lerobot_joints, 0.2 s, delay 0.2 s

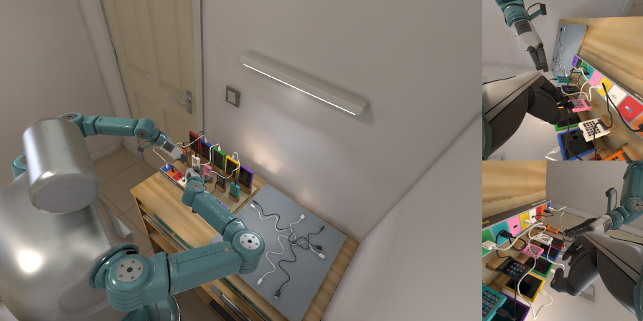R joints 83 33 -94 117 12 -46 2, 536 -5 1017, 88 0 -48, 0 100 0, 11, tips 17 28 107, 18 65 108, 6 43 74. L joints 79 51 -77 108 77 -44 -46, 546 143 998, 57 0 -82, 0 100 0, 3, tips 15 -34 124, 16 -59 125, 6 -45 63. Torso joints 320. Base. Camera 29 -522 1843, 58 39 -71, 63 -77 9
{"right_j1.pos": 83.4, "right_j2.pos": 33.5, "right_j3.pos": -94.0, "right_j4.pos": 117.5, "right_j5.pos": 12.1, "right_j6.pos": -46.3, "right_j7.pos": 2.1, "right_grip.pos": 11, "right_thumb_x.pos": 17.4, "right_thumb_y.pos": 28.4, "right_thumb_z.pos": 106.5, "right_index_x.pos": 17.9, "right_index_y.pos": 65.4, "right_index_z.pos": 107.9, "right_middle_x.pos": 6.4, "right_middle_y.pos": 43.2, "right_middle_z.pos": 74.1, "left_j1.pos": 78.6, "left_j2.pos": 51.3, "left_j3.pos": -76.5, "left_j4.pos": 107.6, "left_j5.pos": 77.1, "left_j6.pos": -43.8, "left_j7.pos": -46.2, "left_grip.pos": 3, "left_thumb_x.pos": 15.2, "left_thumb_y.pos": -33.9, "left_thumb_z.pos": 124.0, "left_index_x.pos": 15.7, "left_index_y.pos": -58.5, "left_index_z.pos": 125.2, "left_middle_x.pos": 6.4, "left_middle_y.pos": -44.8, "left_middle_z.pos": 63.0, "t1.pos": 319.6, "forward.pos": 0.0, "left.pos": 0.0, "turn_left.pos": 0.0}

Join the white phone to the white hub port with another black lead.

{"right_j1.pos": 69.6, "right_j2.pos": 33.7, "right_j3.pos": -93.8, "right_j4.pos": 116.1, "right_j5.pos": -13.2, "right_j6.pos": -46.0, "right_j7.pos": 5.9, "right_grip.pos": 12, "right_thumb_x.pos": 17.5, "right_thumb_y.pos": 28.6, "right_thumb_z.pos": 106.6, "right_index_x.pos": 17.9, "right_index_y.pos": 65.5, "right_index_z.pos": 107.8, "right_middle_x.pos": 6.4, "right_middle_y.pos": 43.1, "right_middle_z.pos": 73.7, "left_j1.pos": 60.7, "left_j2.pos": 55.6, "left_j3.pos": -76.6, "left_j4.pos": 116.6, "left_j5.pos": 39.4, "left_j6.pos": -28.3, "left_j7.pos": -33.1, "left_grip.pos": 0, "left_thumb_x.pos": 18.5, "left_thumb_y.pos": -58.2, "left_thumb_z.pos": 114.1, "left_index_x.pos": 19.8, "left_index_y.pos": -34.7, "left_index_z.pos": 115.1, "left_middle_x.pos": 6.4, "left_middle_y.pos": -44.9, "left_middle_z.pos": 63.1, "t1.pos": 318.5, "forward.pos": -0.1, "left.pos": -0.1, "turn_left.pos": 0.0}
